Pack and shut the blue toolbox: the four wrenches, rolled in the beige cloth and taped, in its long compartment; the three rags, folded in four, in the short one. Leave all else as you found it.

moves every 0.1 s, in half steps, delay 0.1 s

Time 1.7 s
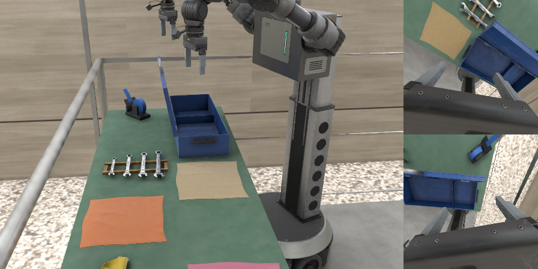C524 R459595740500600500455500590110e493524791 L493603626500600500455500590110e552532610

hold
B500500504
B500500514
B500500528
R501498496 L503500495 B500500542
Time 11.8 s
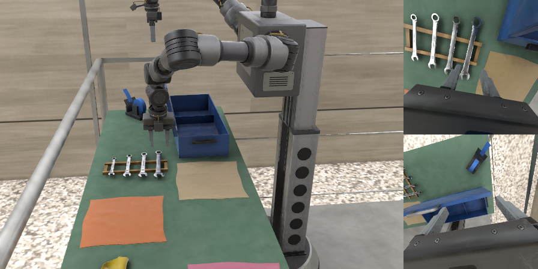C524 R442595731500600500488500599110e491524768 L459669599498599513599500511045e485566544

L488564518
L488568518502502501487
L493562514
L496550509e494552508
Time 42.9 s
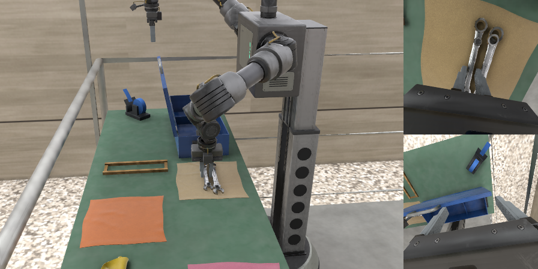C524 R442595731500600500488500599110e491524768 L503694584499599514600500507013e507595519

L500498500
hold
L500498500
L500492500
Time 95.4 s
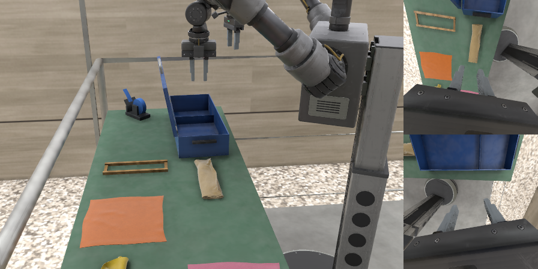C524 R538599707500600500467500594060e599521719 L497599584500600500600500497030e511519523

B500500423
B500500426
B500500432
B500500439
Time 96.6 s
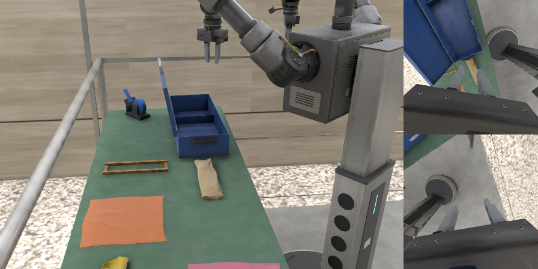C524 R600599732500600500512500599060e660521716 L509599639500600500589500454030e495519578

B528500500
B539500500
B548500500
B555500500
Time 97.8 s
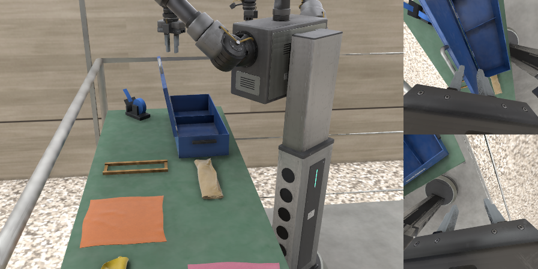C524 R556600780500600500512500599060e617521763 L465599687500600500589500454030e452519625

B531500500
B521500500
B509500500
hold
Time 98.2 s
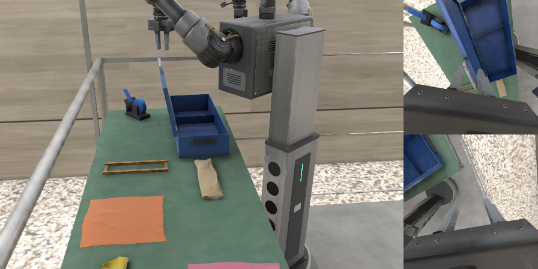C524 R546600791500600500512500599060e607521774 L455600698501600500589499454030e442519636

hold
B500500502
B501500508
B500500517
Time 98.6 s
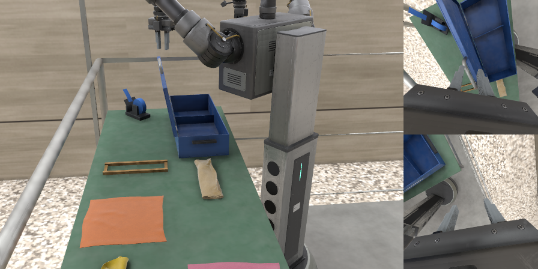C524 R547599790500600500512500599060e606521774 L456599697500600500589500454030e442519636

B500500528
L498500494 B500500537
R498496494 B500500545
R497498497 B500500553
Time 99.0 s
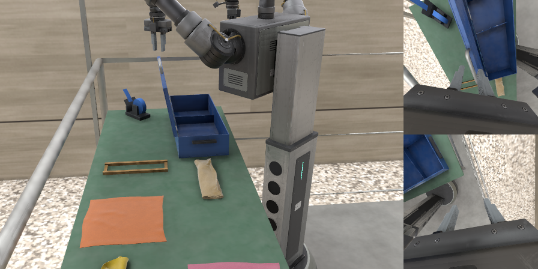C524 R535599789500600500504500600060e596521777 L452599689500600500592500461030e443519627

B500500561
L498500501 B500500567
R498500499 B500500571
L501498496 B500500577
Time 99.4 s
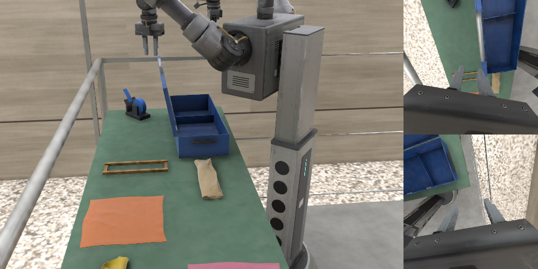C524 R510599780500600500487500599060e572521779 L446599667500600500597500477030e448519604

B500500580
B500500580
B500500582
B500500581
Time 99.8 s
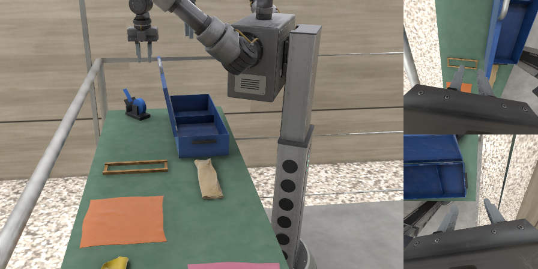C524 R479599762500600500464500593060e540521776 L444599637500600500600500501030e460519577

B500500579
B500500575
B500500572
B500500567
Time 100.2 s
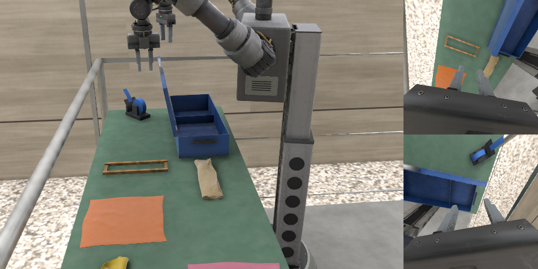C524 R454599737500600500443500582060e509521765 L449599607500600500597500524030e479519553

B500500559
R502500501 L501500502 B500500552
B500500545
B500500536
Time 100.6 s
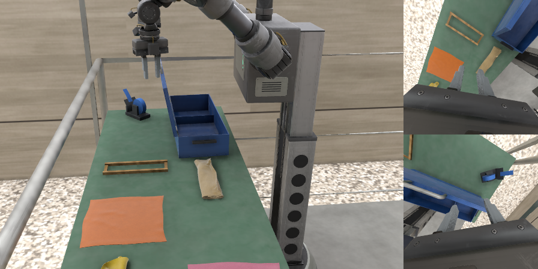C524 R439599714500600500429500570060e488521752 L457599586500600501591500542030e498519538

R501500502 B500500527
R501500504 L501500502 B500500517
R502500506 L499500504
hold
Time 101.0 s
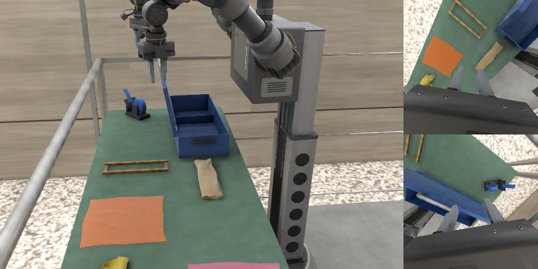C524 R433599703500600500423500564060e479521745 L463599576500600501587500550030e507519532

L499498504
hold
hold
hold
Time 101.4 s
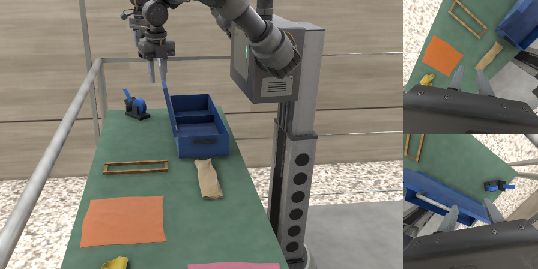C524 R433599703500600500423500564060e479521745 L463599577500600500587500550030e507519532

R492504517
R481508538500502500503
R473512555
R466516565500502500500
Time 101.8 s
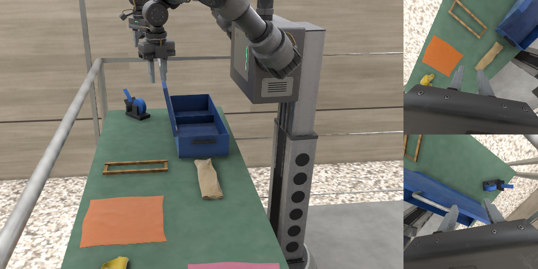C524 R432600707500600500423500564060e479522747 L463599576500600500587500550030e507519532

R462518574500504500495
R459518579500504500493e498516515
R458520582501504502500e494514510
R456522582502504501500
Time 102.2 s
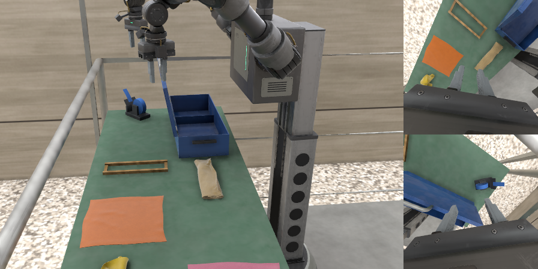C524 R424604722501600499425501566057e479526751 L463599577500600500587500550030e507519532

R457524578
R459528571501502502500
R464530559501502502500
R469532548
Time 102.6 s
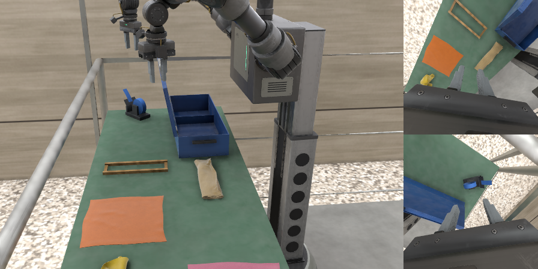C524 R414609739500600500426500567056e475531752 L463599577500600500587500550030e507519532

R472542536
R477554529
R476570525e474558511
R478582525e470568512
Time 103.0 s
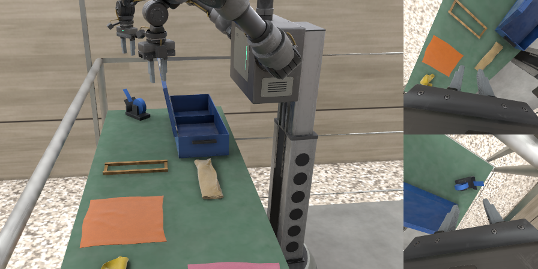C524 R408618748500600500426500568056e470538752 L463599576500600500587500550030e507519532

R480592524e474570511
R481592522e475574509
R482588517e479572506
R485580514
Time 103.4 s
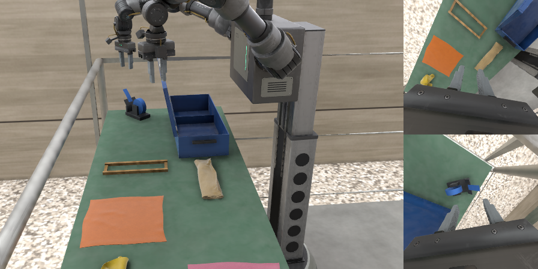C524 R404637753500600500426500568056e465554753 L463599577500600500587500550030e507519532

R489564511
R492546508e489542497
R495524503
hold
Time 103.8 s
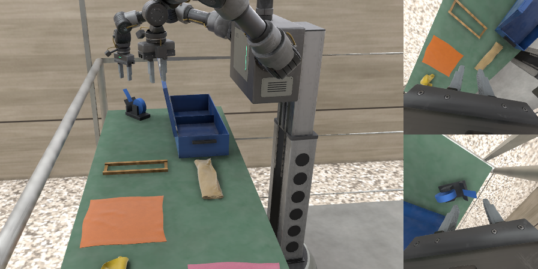C524 R401652756500600500426500568056e461565753 L463599577500600500587500550030e507519532

hold
hold
hold
hold
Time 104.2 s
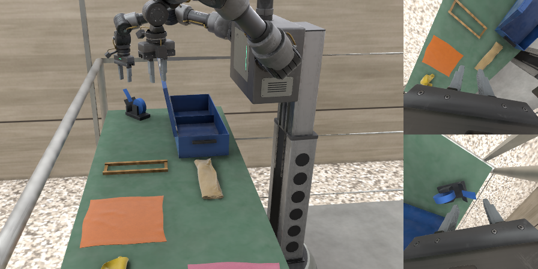C524 R401653756500600500426500568056e461566753 L463599577500600500587500550030e507519532

hold
hold
R499510498500502500500
R499522498
R502534499
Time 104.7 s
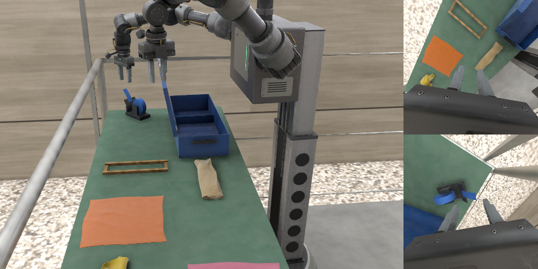C524 R401654756500600500427500568056e461567753 L463599577500600500587500550030e507519532

R502540501499502498500
R500542500
R502540499e496534501
R502534499
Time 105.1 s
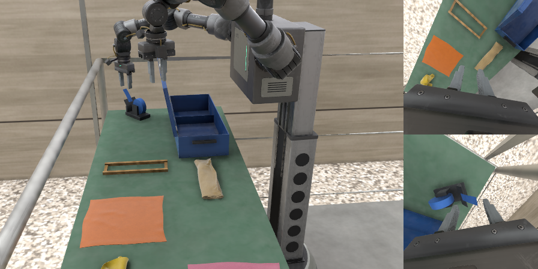C524 R401663756501600500428501569056e460572752 L463599577500600500587500550030e507519532

R502526499500502500500
R500512500
hold
hold
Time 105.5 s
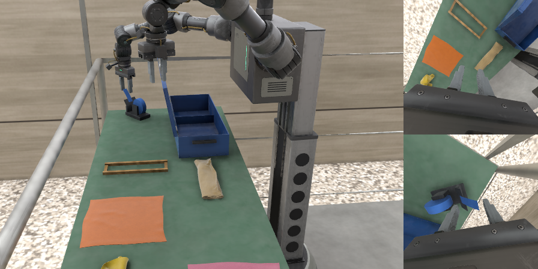C524 R401667756501600500428501570056e459577752 L463599577500600500587500550030e507519532

hold
R500500500500500500491
hold
R501500498
hold
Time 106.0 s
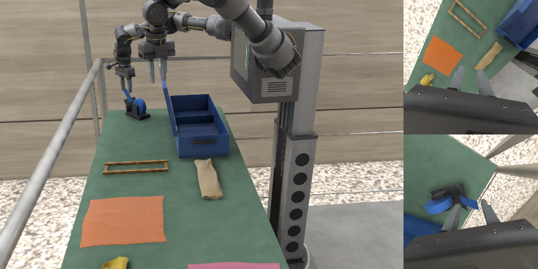C524 R401667756501600500428501570047e459577752 L463599577500600500587500550030e507519532

R502500499500500500486
R502500499
R502500499500500500485
R501498498
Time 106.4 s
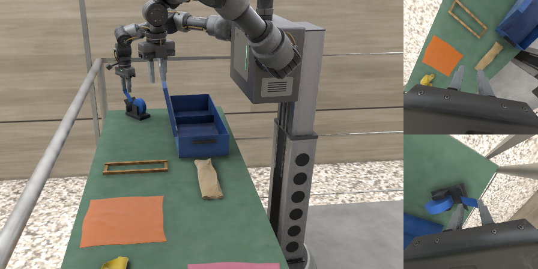C524 R401667755501600500428501570026e459577752 L463599577500600500587500550030e507519532

R503498497500500500489
R503500497
hold
R502500499
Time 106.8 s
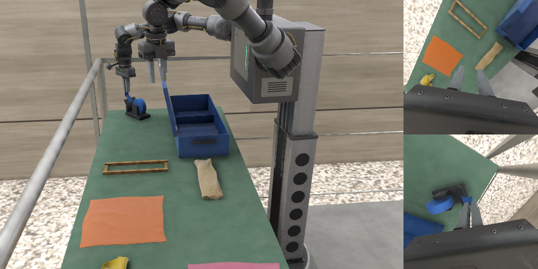C524 R402667755501600500428501570006e460576753 L463599577500600500587500550030e507519532

R502500499500500500494
hold
hold
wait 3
R503498497
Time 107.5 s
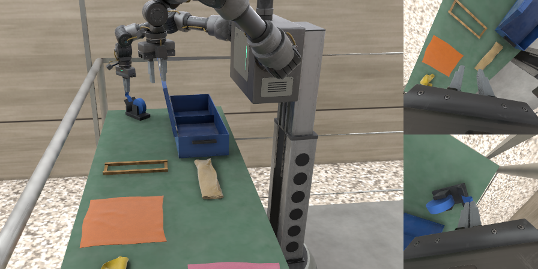C524 R402667755501600500428501570001e460576753 L463599577500600500587500550030e507519532

R507494494
R508492492
R508490492
R508490492
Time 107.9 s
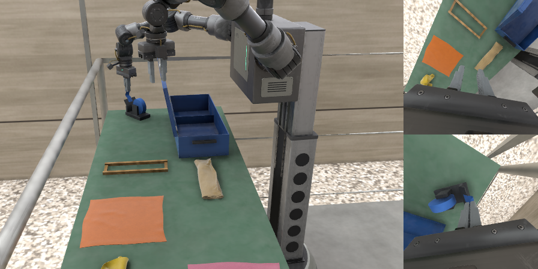C524 R403666754501600500428501570001e461575755 L463599577500600500587500550030e507519532

R508490492
R510492491
R508492492
R508492492
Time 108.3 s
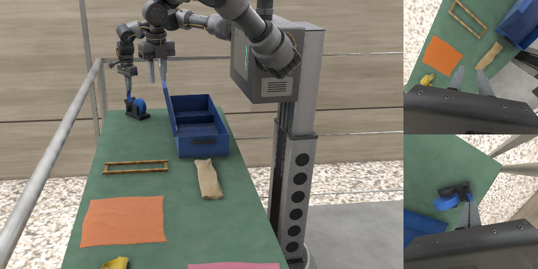C524 R405664752501600500428501570001e462574757 L463599577500600500587500550030e507519532

R508492492
R508492492
R508490492
R507488494
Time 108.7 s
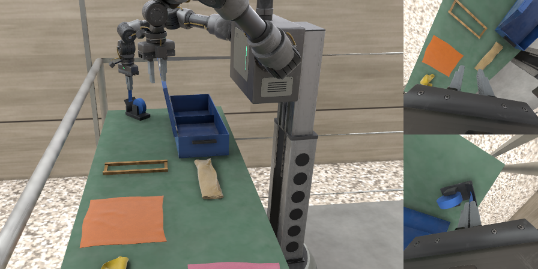C524 R407663750501600500428501570001e463572758 L463599577500600500587500550030e507519532

R507486494
R507484494
R505480495
R505476495
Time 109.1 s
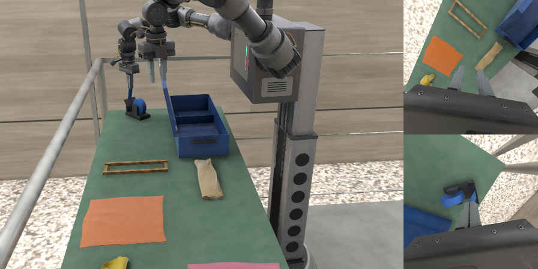C524 R408660749501600500428500570001e464571759 L463599577500600500587500550030e507519532

R505476495
R505480497
R501484498
R500492500
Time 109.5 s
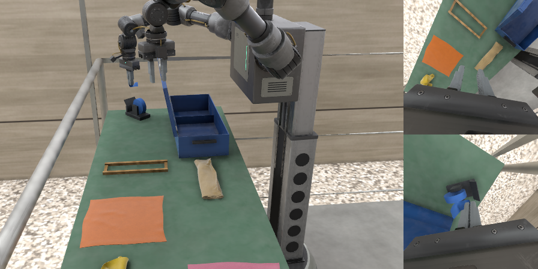C524 R409655748500600500428500570001e465568760 L463599577500600500587500550030e507519532

hold
hold
hold
hold
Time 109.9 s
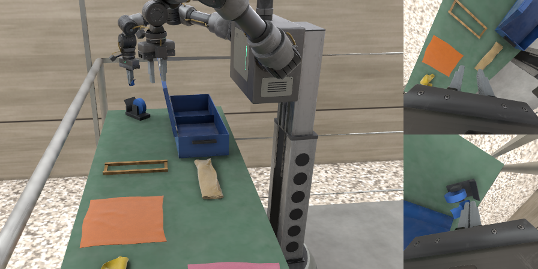C524 R409655748501600500428501570001e465568760 L463599577500600500587500550030e507519532

hold
hold
hold
hold
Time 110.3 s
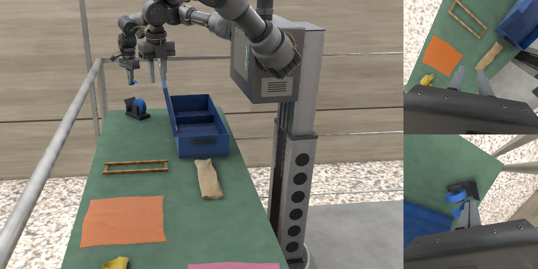C524 R409655748501600500428501570001e465568760 L463599577500600500587500550030e507519532

hold
hold
hold
hold
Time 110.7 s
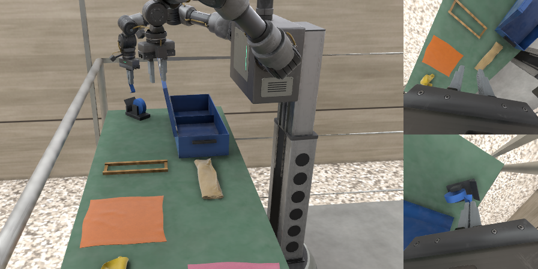C524 R409655748501600500428501570001e465568760 L463599577500600500587500550030e507519532

hold
hold
hold
hold
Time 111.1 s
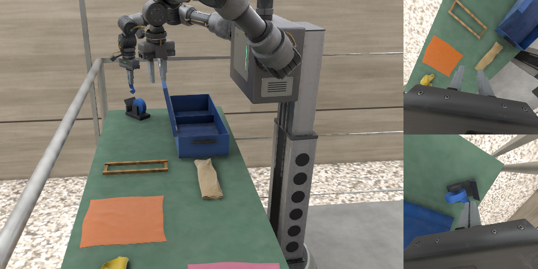C524 R409655748501600500428501570001e465568760 L463599577500600500587500550030e507519532

hold
hold
R501480498
R503458497
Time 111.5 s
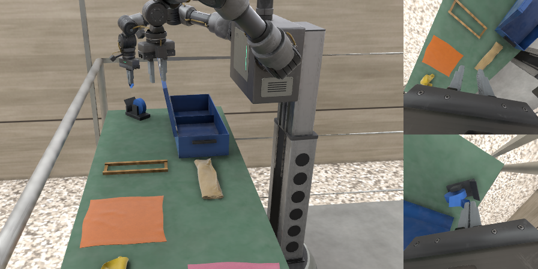C524 R409654748501600500428501570001e465568760 L463599577500600500587500550030e507519532

R503438495e508458498
R503426495e508444492
R504414493e512438491
R506410492e513436488
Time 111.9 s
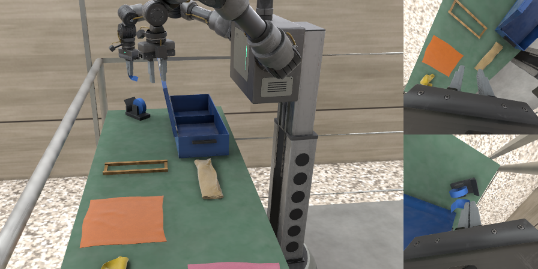C524 R409640747500600500428501570001e467560760 L463599577500600500587500550030e507519532

R504406491500498500500e512436482
R506408490e515432477
R508414490e514434474
R507418488502500499500e516438473
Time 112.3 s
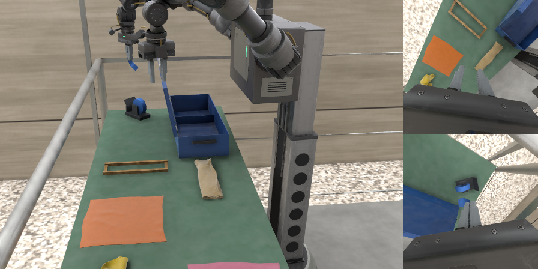C524 R410621745500600500428500569001e470546757 L463599577500600500587500550030e507519532

R510424483e516444473
R512428476500496500500e517444471
R518428466500494500500e521444470
R522426457500492500500e524440467
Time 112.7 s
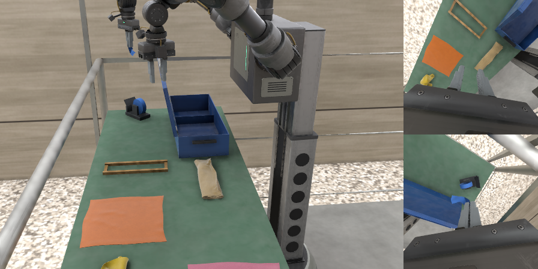C524 R413604741500600500426500568001e474533751 L463599577500600500587500550030e507519532

R525432448500490500500e525446469
R530440442500488500500e524454473
R532456442500488500500e525458477
R533472444499488498500e523466484
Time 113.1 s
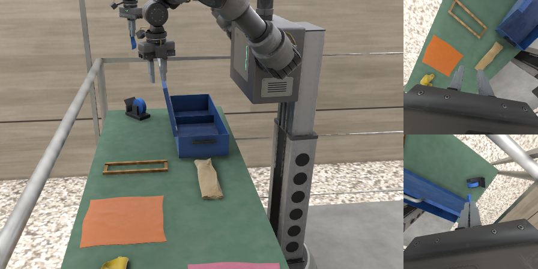C524 R419590730499600500422499562001e479521745 L463599576500600500587500550030e507519532

R538486442499486498500e519478495
R543496437500486500500e518486506
R552500432500486500500e517490510
R560500430498484499500e517490508
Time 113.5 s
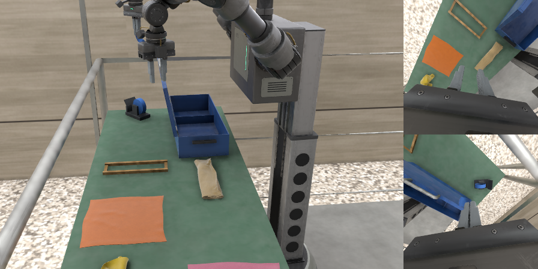C524 R427588716499600501416499554001e484516743 L463599577500600500587500550030e507519532

R564500429498484499500
R563500427500484500500
R561500432500486500500
R554500440498486499500
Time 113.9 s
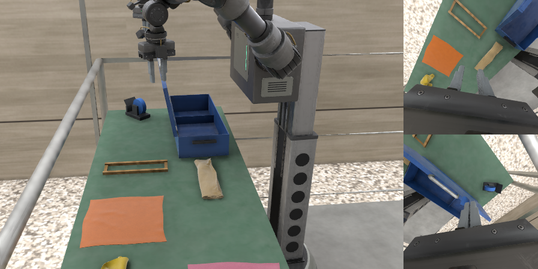C524 R441588701499600501410499544001e487513744 L463599577500600500587500550030e507519532

R543500453498488499500
R532500467499492498500
R518500481
hold
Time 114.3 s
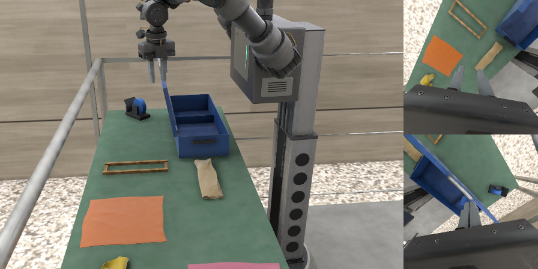C524 R449588692500600501407499537001e487512742 L463599577500600500587500550030e507519532

hold
hold
hold
hold
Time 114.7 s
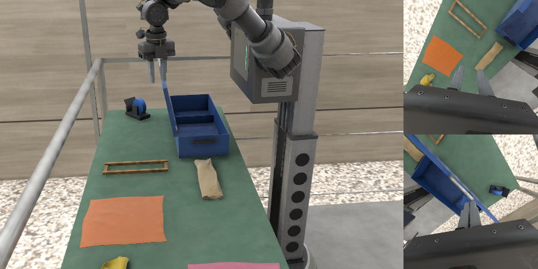C524 R449588692500600500407500537001e487512742 L463599577500600500587500550030e507519532

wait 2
B500500498
B500500491
R501500502 B500500481
B500500471
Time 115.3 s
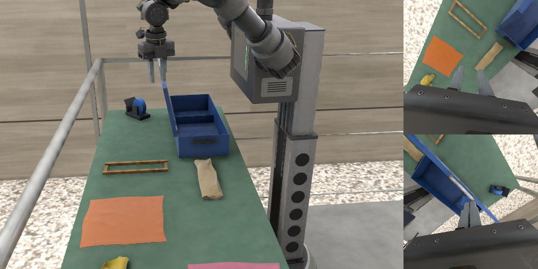C524 R450588693500600501408500538001e488512743 L462599577500600500587500549030e506519533

R502500506 L499500504 B500500461
B500500452
B500500444
L501498502 B500500438
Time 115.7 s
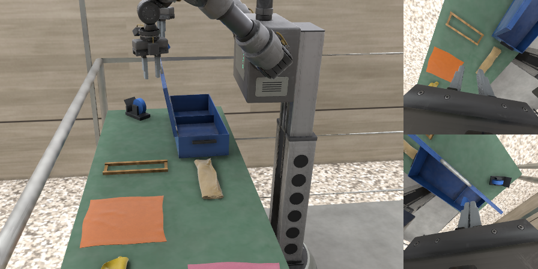C524 R456588706500600501412500548001e500512752 L455599590500600500592500539030e494519541

L501498502 B500500432
R502500501 B500500426
B500500422
B500500420
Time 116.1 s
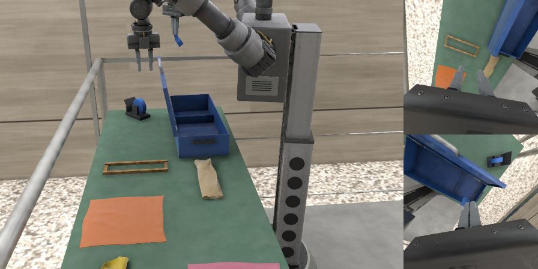C524 R471588728500600500424500565001e523512764 L447599614500600500598500519030e474519558

B500500420
L502500499 B500500419
B500500421
B500500424
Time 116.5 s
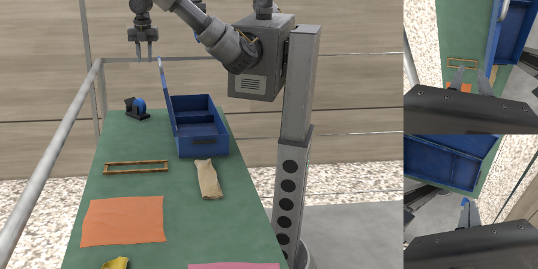C524 R494588749500600500442500581001e554512771 L443599645500600500600500495030e457519584

B500500429
B500500433
B500500438
B500500447
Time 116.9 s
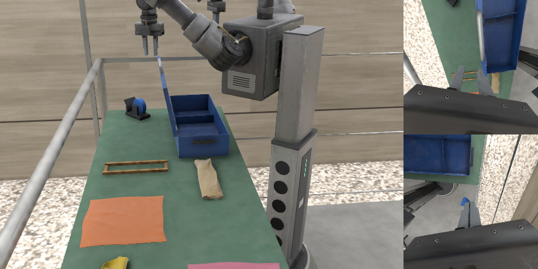C524 R519588763500600500461500592001e582512772 L447599673500600500596500474030e446519610

B500500455
R498498499 B500500464
L497500497 B500500473
R498500499 B500500484
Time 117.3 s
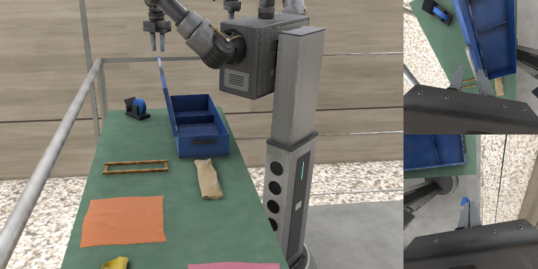C524 R537588769500600500474500597001e600512769 L452599690500600500592500460030e443519628

R497500497 L497500497 B499500493
L499500496 B493500499
B483500501
B470500501
